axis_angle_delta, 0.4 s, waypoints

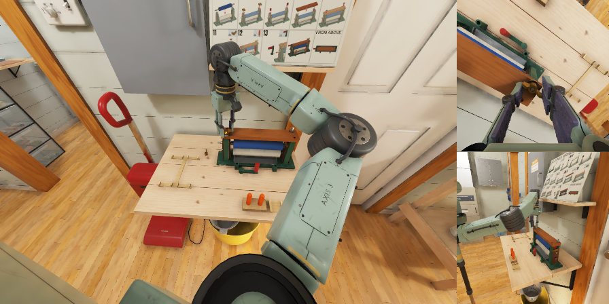R 694 218 192, 0 0 -100, -76 65 1, 34. Base. Head 21 43. Camera 233 30 539, 68 26 -69, 36 -93 0

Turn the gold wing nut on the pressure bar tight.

position: 0.1 0.0 0.0; rotation: -0.27 -0.11 -0.96 0.3; gripper: 1.2
base: 0.0 0.0 0.0
head: -0.1 -0.1
